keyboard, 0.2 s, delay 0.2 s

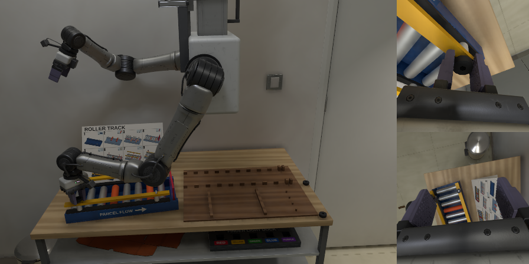R -590 270 1339, -50 87 -2, -3 0 100, 94. L -493 706 1078, 0 100 0, -68 0 -73, 27. Base. Camera 810, -1 37 93, 100 3 0

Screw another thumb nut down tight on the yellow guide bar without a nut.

L> e23 x3
